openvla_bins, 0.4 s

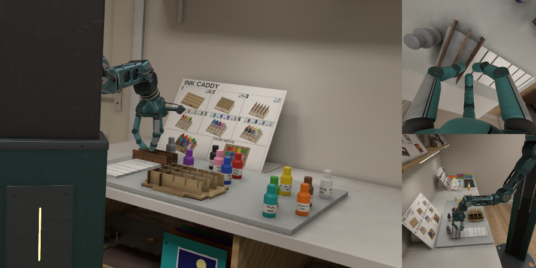R -161 35 1638, -7 98 17, -54 10 -84, 17, tips 0 -17 153, 14 8 152, -14 8 153. Base. Camera 405, 7 -98 -17

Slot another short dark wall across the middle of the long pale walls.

128 129 129 128 128 128 29 128 128 128 128 128 128 128 128 128 128 128 128
